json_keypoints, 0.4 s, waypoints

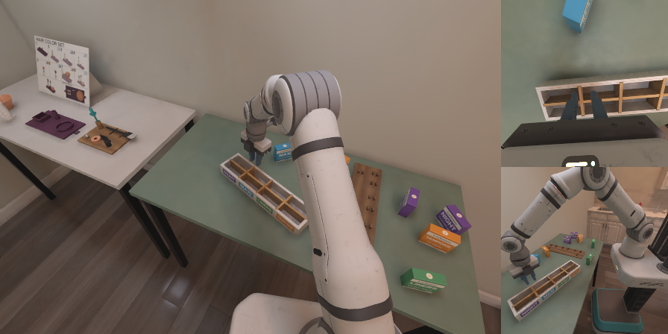R 642 240 920, 0 0 -100, -61 -79 0, 24. Base. Camera 2 163 1588, 67 10 -74, 15 -99 0
{"arm": {"points": [642.2, 239.7, 1039.5, 656.0, 257.2, 919.6, 629.0, 222.5, 919.4]}, "base": [0.0, 0.0, 0.000]}

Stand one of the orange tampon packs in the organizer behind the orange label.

{"arm": {"points": [672.0, 90.3, 1053.1, 693.4, 114.7, 933.1, 651.5, 65.3, 933.1]}, "base": [0.0, 0.0, -0.001]}
